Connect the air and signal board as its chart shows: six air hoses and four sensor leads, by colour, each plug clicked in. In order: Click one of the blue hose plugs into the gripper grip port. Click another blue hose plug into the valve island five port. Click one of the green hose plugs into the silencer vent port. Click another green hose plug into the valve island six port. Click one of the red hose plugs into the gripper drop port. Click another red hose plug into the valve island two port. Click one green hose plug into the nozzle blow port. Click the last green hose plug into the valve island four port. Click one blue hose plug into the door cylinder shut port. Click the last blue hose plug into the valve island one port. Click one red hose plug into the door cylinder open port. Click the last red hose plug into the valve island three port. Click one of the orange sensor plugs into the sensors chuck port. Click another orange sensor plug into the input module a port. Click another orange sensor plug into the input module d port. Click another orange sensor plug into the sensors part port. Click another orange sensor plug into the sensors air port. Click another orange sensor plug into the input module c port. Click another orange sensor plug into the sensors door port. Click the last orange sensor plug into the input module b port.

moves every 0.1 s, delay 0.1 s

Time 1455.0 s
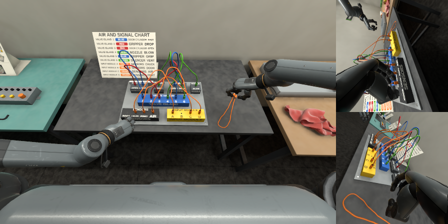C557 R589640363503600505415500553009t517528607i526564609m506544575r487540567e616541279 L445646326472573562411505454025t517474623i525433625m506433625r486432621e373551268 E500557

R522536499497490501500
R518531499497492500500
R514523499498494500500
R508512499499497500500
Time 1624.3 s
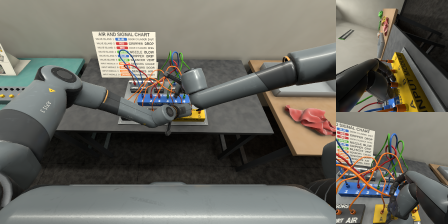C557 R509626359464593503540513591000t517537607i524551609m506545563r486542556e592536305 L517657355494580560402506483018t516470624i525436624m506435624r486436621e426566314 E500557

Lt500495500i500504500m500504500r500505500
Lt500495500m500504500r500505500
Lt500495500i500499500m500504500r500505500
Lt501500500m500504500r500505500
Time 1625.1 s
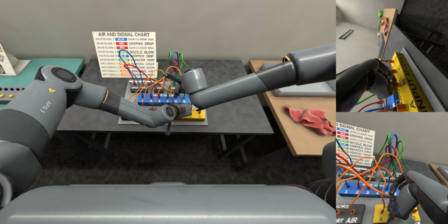C557 R509626359464593503540513591000t517537607i524551609m506545563r486542556e592536305 L517657355494580560402506483006t517463624i525439625m506441625r487446621e426566314 E500557

Lm500508496
Lt504476489
Li499517493
Lt504475489
hold
Lt505474488i499518493m500509496
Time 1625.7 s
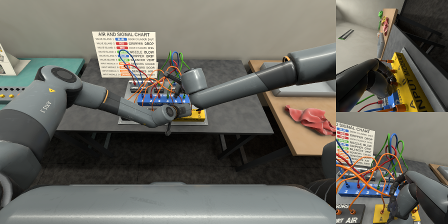C557 R509626359464593503540513591000t517537607i524551609m506545563r486542556e592536305 L517658355494580560402506483004t516461623i525439625m506441624r487446621e426566314 E500557

Lt505473488
Lt505473487i498519493
Lt505472486i498519492m500510495
Li498520492
Lt505471486
Li498521491m500511495
Lt503484494i499511496m500506497
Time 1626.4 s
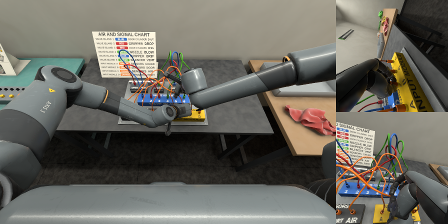C557 R509626359464593503540513591000t517537607i524551609m506545563r486542556e592536305 L517658355494580560402506483004t516461623i525439625m506441624r487446621e426566314 E500557

Lt501500500i500500501m500501500
Lt500501500i500499500m500499500r500499500
Lt500501500i500498500m500498500r500498500
Lt500501499i500498499m500498499r500497500
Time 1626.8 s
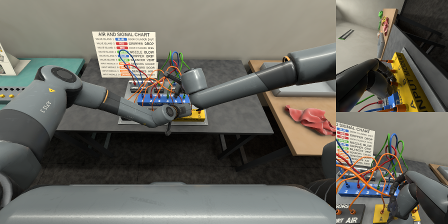C557 R509626359464593503540513591000t517537607i524551609m506545563r486542556e592536305 L517657355494580560402506483008t516463623i525438625m506440625r487445621e426566314 E500557

Lt500502499i500498499m500497499r500496500
Lt500509500i501494500m500493500r499491500
Lm500493500r499491500
Li500497500m500497500
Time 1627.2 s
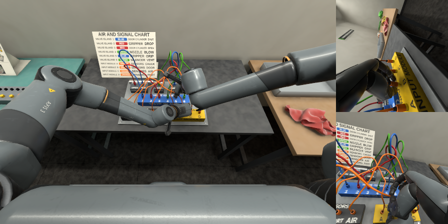C557 R509626359464593503540513591000t517537607i524551609m506545563r486542556e592536305 L517657355494580560402506483017t516468623i525433625m506435624r486439621e426566314 E500557

Li500502500
Lt501501500
hold
hold
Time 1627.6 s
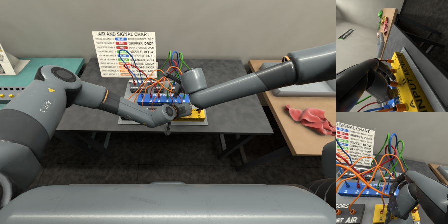C557 R509626359464593503540513591000t517537607i524551609m506545563r486542556e592536305 L517657355494580560402506483022t517472623i525434625m506433624r486434621e426566314 E500557

Lm500501501
L500500500501500499500
L500500498504500499500
L499500498504500499500
hold
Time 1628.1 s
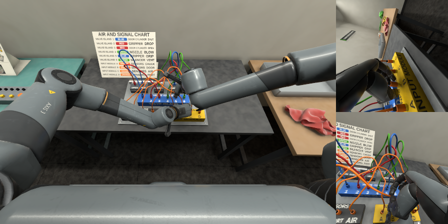C557 R509626359464593503540513591000t517537607i524551609m506545563r486542556e592536305 L517657355495578563402508483021t517472623i525434625m506434625r486434621e425567313 E500557

hold
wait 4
Lt500499501i500503500m500503500r500503500
Lt500497501i499506500m500506500r500505500
Lt500496500m500506499r500505500
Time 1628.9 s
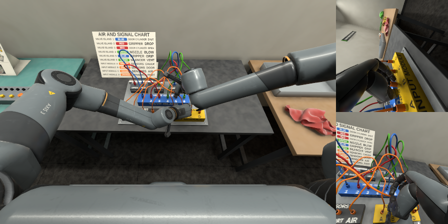C557 R509626359464593503540513591000t517537607i524551609m506545563r486542556e592536305 L517657355496577563402508483020t517472624i525435625m506435625r486435621e425568313 E500557

Lt500495500i499506500m500507500r500506500
Lt500495500i500502500m500506500r500506500
Lt500495500m500500499r500506500
Lt500495500m500498499r501506500
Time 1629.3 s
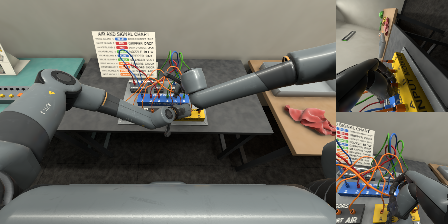C557 R509626359464593503540513591000t517537607i524551609m506545563r486542556e592536305 L517657355496577563402508483009t517467624i525441625m506442626r486442621e425568313 E500557

Lt501488496i499509497m500506498r501506500
Lt503476490i499518493m500512496
Lt504473487i498521492m500514495
L500500500t503476489i499517493m500511495
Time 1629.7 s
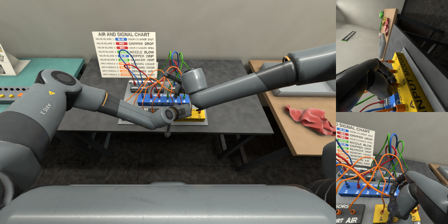C557 R509626359464593503540513591000t517537607i524551609m506545563r486542556e592536305 L517657355496577563402508483005t517464623i524442625m506442625r487449621e425568313 E500557

Li499517493m500511495
hold
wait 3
L500500500501500500500
hold
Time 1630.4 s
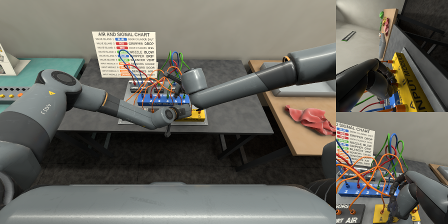C557 R509626359464593503540513591000t517537607i524551609m506545563r486542556e592536305 L517658355496577563402508483004t517464623i524442625m506443625r487449621e425568313 E500557

hold
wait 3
L499500501
hold
hold
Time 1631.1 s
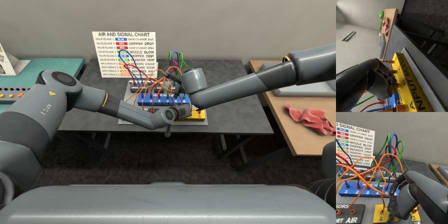C557 R509626359464593503540513591000t517537607i524551609m506545563r486542556e592536305 L517658355496577564402508484004t517464623i524442625m506443625r487449621e425569313 E500557

Lt500493499i499507497m500506496r499493500
Lt504478492i499511495m500514492
Lr499493500
Li499510496m500513493r499493499
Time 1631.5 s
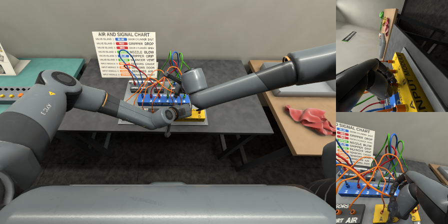C557 R509626359464593503540513591000t517537607i524551609m506545563r486542556e592536305 L517658355496577564402508483005t516465624i524443624m506443624r487445621e425569313 E500557

Lt503478492r499492499
Lr499491500
Lr499489501
Lr499489501
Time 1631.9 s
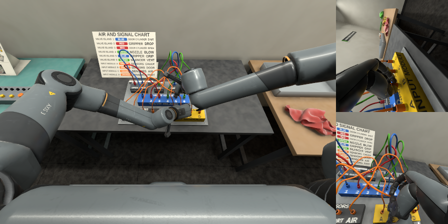C557 R509626359464593503540513591000t517537607i524551609m506545563r486542556e592536305 L517658355496577564402508483005t517465624i524442624m506444624r486436620e425569313 E500557

hold
hold
hold
hold
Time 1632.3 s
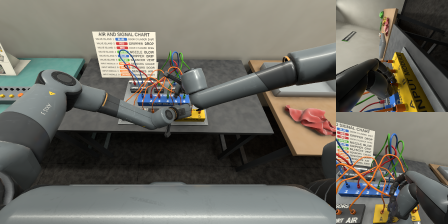C557 R509626359464593503540513591000t517537607i524551609m506545563r486542556e592536305 L517658355496577564402508483005t517465624i524442624m506444624r485425621e425569313 E500557

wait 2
L499502501498501498500
L498503502497501497500
L498504502494500499500
L500505503493499503500e510490506
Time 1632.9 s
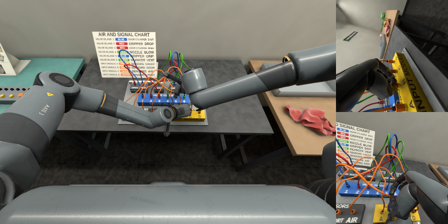C557 R509626359464593503540513591000t517537607i524551609m506545563r486542556e592536305 L517658356498579561402510484005t517464624i524442624m506444624r485425621e423569313 E500557

L501507501499499505500e515490507
L501508498506499505500e512500503
L499508497508500501500
L497508497507502495500
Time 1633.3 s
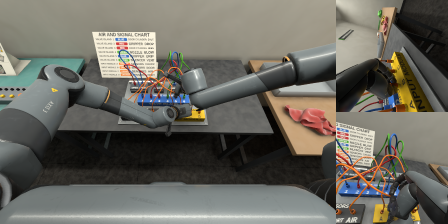C557 R509626359464593503540513591000t517537607i524551609m506545563r486542556e591537306 L517658356493577563402506483005t516465624i524443624m506444624r485425621e427566315 E500557

L494508498503503491500
L493508500498504491500r499494500
L494508503492503495500
L497508504489501499500e499496501
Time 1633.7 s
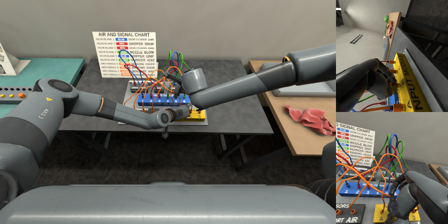C557 R509626359464593503540513591000t517537607i524551609m506545563r486542556e592537306 L516658355505576565402518487004t516464623i524442624m506443624r485422621e421573311 E500557

L500509504491499505500i499511495
L502510503494498509500
L502511501500497510500
L501512498505497508500
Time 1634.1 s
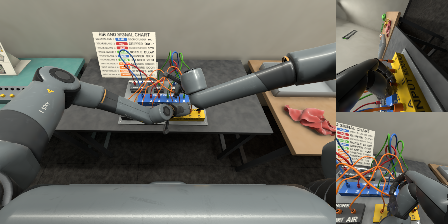C557 R509626359464593503540513591000t517537607i524551609m506545563r486542556e592537306 L517659357498582558402510484004t516464623i524443623m506444624r484419621e425567314 E500557

L498512498504500501500
L495511499501502495500
L494511499499502496500
L496510500
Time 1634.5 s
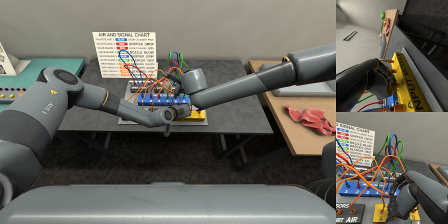C557 R509626359464593503540513591000t517537607i524551609m506545563r486542556e592537306 L517659356499578563402511484004t515464623i524443623m506443624r484419621e426567315 E500557

L498506500
L498502500e500497501
L498502500e500497501
Le500500500
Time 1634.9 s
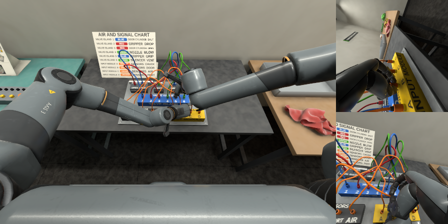C557 R509626359464593503540513591000t517537607i524551609m506545563r486542556e591537305 L516659356499579562402511485004t515464623i524443623m506443624r484419621e425567314 E500557

hold
L499502499500500500500
hold
hold
L498504500500500499500
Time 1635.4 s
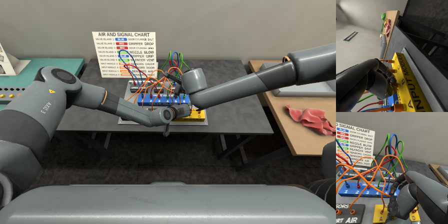C557 R509626359464593503540513591000t517537607i524551609m506545563r486542556e592536305 L516659355499579562402511484004t515464623i524443623m506443624r484419621e425567314 E500557

L497506501
L498507502496500501500
L499508503493499504500
L499509501499498505500
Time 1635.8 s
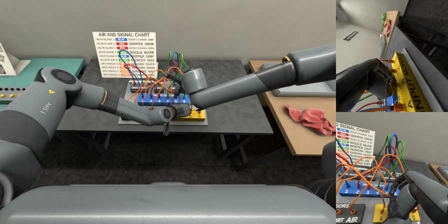C557 R509626359464593503540513591000t517537607i524551609m506545563r486542556e592537306 L517659356499580560402511484004t515464623i524443623m506443624r484419621e425567314 E500557

L500511499506499505500e513500503
L498511498508500501500
L495511498507502496500
L494511499502503492500
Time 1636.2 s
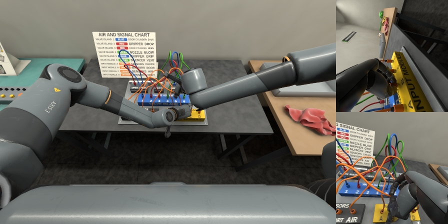C557 R509626359464593503540513591000t517537607i524551609m506545563r486542556e591537306 L517659356497575566402510484004t515464623i524443623m506443624r484419621e428566316 E500557

L492510501497504491500
L493510503492503495500
L495510504489501500500
L498511504490499505500e513488508
